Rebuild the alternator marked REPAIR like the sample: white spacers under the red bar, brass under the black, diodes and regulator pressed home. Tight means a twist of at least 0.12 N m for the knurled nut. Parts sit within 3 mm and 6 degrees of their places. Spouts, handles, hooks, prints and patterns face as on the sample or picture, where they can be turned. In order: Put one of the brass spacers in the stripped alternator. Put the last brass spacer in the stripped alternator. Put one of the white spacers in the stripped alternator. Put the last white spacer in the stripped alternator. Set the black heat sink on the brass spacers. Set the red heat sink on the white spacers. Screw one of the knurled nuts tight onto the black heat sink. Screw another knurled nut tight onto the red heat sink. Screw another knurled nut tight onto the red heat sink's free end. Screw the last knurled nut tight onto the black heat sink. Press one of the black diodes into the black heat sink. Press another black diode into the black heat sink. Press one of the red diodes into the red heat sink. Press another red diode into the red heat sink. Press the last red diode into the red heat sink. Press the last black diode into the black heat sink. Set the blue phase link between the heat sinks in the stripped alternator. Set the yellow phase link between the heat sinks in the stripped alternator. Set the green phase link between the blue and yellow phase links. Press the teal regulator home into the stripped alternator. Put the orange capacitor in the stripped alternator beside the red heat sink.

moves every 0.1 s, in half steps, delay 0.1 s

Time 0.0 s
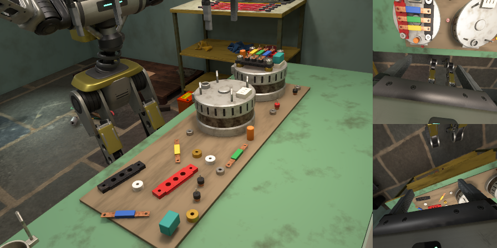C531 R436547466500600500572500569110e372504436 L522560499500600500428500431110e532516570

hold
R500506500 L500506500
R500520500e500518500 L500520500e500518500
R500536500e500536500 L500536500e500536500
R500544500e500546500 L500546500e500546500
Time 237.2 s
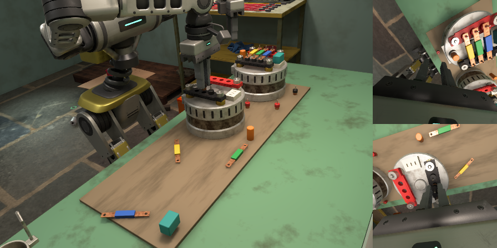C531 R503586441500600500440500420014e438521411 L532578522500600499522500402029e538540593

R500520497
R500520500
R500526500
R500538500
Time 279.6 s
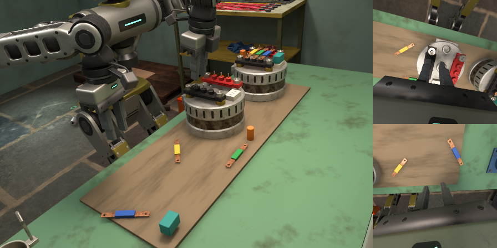C531 R455592386500600501464501407029e383539400 L503579453486598511560500580024e528530514

R505572424497466500500 L547494585497500495500
R505572424497466500497e528506492 L549496589497500495500e547486591
R507572425498468499500 L550496590497500495500
R505568431498470499500 L550496590497500495500
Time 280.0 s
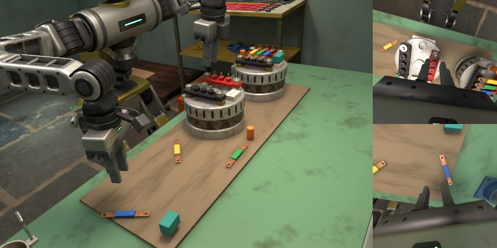C531 R456608370500600500488500401026e389542398 L513578472490599507559500580025e538527534

R504556451498480499500 L550498590497500495500
R503538474498490499500 L550496590497500495503
R503520490 L550496590498500493500
L550496590498500493503
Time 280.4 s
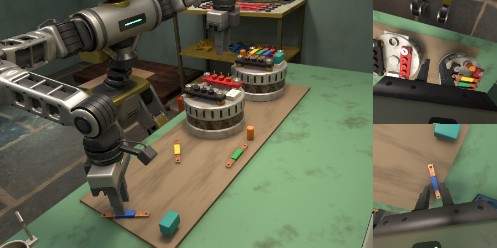C531 R456615364500600500495500400026e393544397 L523577489494600504559500581028e543529557

L550496590497500495500
L550496587497500495500
L547496585497500495500e485518594
L543498577497500495500e480516584
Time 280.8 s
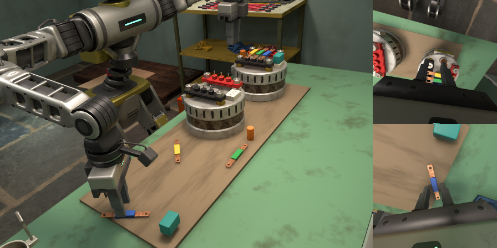C531 R456615364500600499495499400026e393544397 L534576511499600500559500581029e542533579

L530506555
L517514532
L507510514501500498500
hold
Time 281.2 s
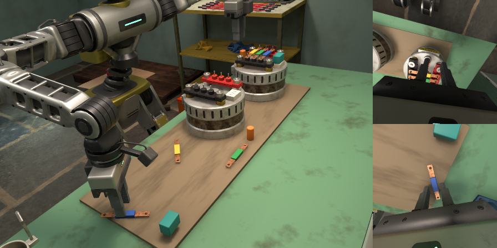C531 R456615364500600499495499400026e393544397 L538578517500600500559500581029e539536588

L500500500
hold
R500502500
R499512502502500501500
R497522503
